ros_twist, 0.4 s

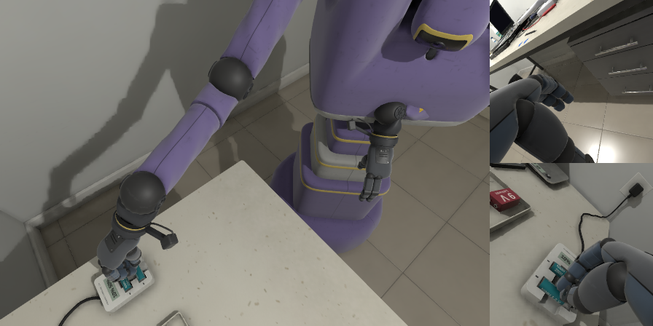R 587 -575 791, 0 0 -100, 69 -72 0, 0, tips 17 37 105, 26 44 106, 7 44 106. L 283 -41 711, 0 0 -100, -100 0 0, 83, tips 17 11 104, 26 -92 107, 7 -92 107. Camera 700 -318 1360, -56 -7 -82, -11 99 -2

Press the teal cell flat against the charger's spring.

right_twist: {linear: {x: -0.009, y: 0.006, z: 0.077}, angular: {x: 0.00, y: 0.00, z: 0.00}}
right_gripper: {position: 0.029}
right_thumb: {thumb_x: -0.002, thumb_y: -0.071, thumb_z: 0.006}
right_index: {index_x: 0.000, index_y: 0.065, index_z: 0.005}
right_middle: {middle_x: 0.000, middle_y: 0.053, middle_z: 0.002}
left_twist: {linear: {x: 0.001, y: -0.001, z: 0.000}, angular: {x: 0.00, y: 0.00, z: 0.00}}
left_gripper: {position: 0.083}
left_thumb: {thumb_x: 0.000, thumb_y: 0.000, thumb_z: 0.000}
left_index: {index_x: 0.000, index_y: 0.000, index_z: 0.000}
left_middle: {middle_x: 0.000, middle_y: 0.000, middle_z: 0.000}
